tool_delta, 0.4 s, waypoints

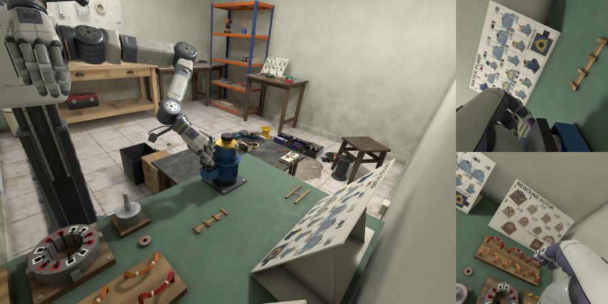R -353 108 462, 1 100 0, 59 0 -81, 96, tips 15 -12 123, 21 106 124, 4 106 125, -13 107 122, -28 104 102. L -49 400 660, 46 86 22, -63 14 77, 29, tips 16 -14 124, 17 -71 125, 6 -45 63, -10 -43 56, -22 -41 51. Base. Camera 537, 3 48 88, 100 -6 0

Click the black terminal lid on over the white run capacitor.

R500500500r500500500 L498500501494495497485t502470493i502527491m500500500r500501500l501501500 B500500500
